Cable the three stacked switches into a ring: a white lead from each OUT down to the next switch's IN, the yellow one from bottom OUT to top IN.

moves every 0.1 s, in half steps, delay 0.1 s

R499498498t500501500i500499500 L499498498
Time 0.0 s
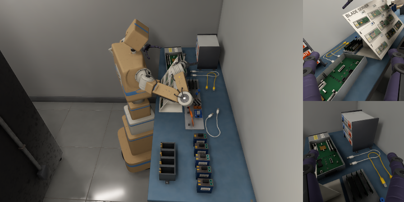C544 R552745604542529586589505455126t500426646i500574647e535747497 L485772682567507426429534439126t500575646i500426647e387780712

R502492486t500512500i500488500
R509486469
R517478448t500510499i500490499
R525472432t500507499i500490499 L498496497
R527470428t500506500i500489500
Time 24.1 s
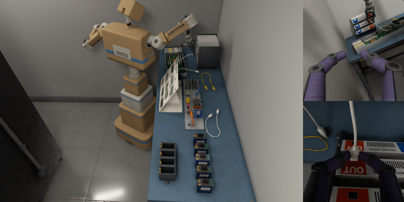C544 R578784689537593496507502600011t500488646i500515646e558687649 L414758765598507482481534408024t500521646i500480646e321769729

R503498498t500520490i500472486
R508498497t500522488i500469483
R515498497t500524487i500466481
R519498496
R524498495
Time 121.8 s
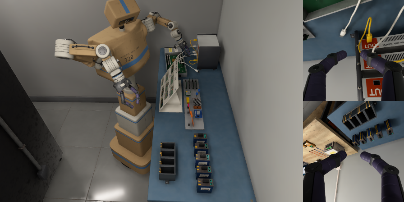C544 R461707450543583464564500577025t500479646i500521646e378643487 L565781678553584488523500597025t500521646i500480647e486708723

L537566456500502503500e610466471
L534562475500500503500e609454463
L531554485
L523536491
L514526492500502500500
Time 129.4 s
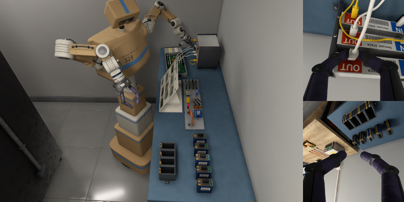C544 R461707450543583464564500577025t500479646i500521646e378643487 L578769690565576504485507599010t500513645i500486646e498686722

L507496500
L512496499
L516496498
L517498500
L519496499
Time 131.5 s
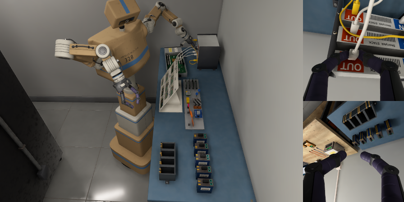C544 R461707450543583464564500576025t500479646i500521646e378643487 L581769690565576504485508599010t500513645i500486645e500688721

hold
L497496500t500483492i500526487
Lt500494498i500509497
Lt500501500i500499500
L497496500t500503500i500497500
L490486500t500505500i500496500
L478472501t500516500i500485500
L464460502i500487500
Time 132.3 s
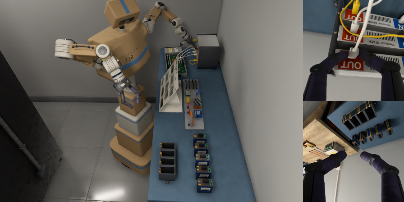C544 R461707450543583464564500577025t500479646i500521646e377643487 L580767690565576504485508599020t500519645i500482646e499687722

L456452500t500509500
L454436501
L457424502
L462418503
L470422502
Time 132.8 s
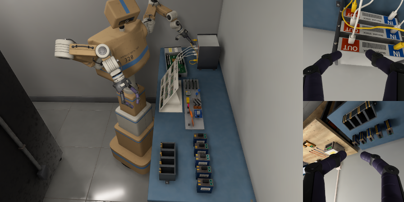C544 R461707450543583464564500576025t500479646i500521646e378643487 L569752690566575504485508599044t500531645i500470646e487681724

L474434502
L478446501e476484498
L484460502e483488497
L490470503
L494484502
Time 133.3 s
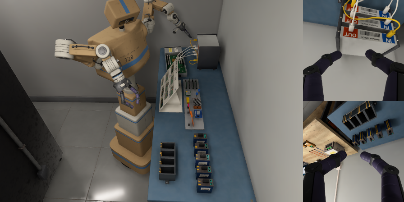C544 R461707450543583464564500576025t500479646i500521646e378643487 L564737691565576504485508599044t500531645i500470646e479675723

hold
hold
hold
hold
hold
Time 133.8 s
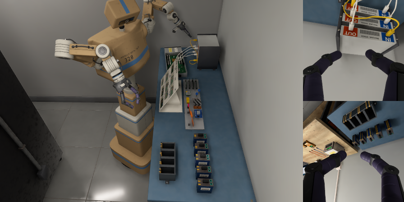C544 R461707450543583464564500577025t500479646i500521646e378643487 L564736691565576504485508599044t500531645i500470646e478673723

hold
hold
hold
hold
hold
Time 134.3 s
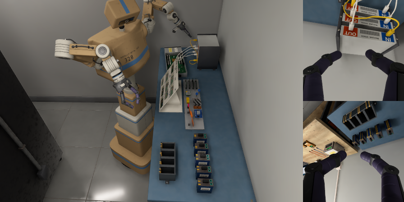C544 R461707450543583464564500577025t500479646i500521646e378643487 L564736691565576504485508599044t500531645i500470646e478674723

done
